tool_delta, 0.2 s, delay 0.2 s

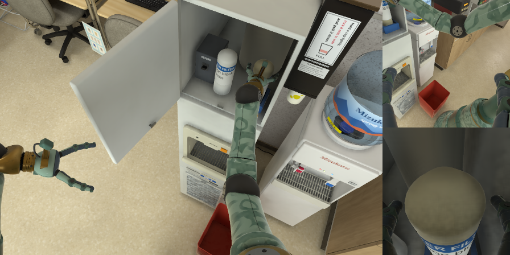R 237 667 589, 42 34 84, 89 0 -45, 79, tips 0 -45 97, 0 44 97. L -189 531 215, 91 40 10, 15 -11 -98, 83, tips 0 50 96, 0 -49 97. Camera 2021, 2 87 50, 100 -2 0

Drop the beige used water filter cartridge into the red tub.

R500500499500500500490t500506500i500495500 L500500500500500500500
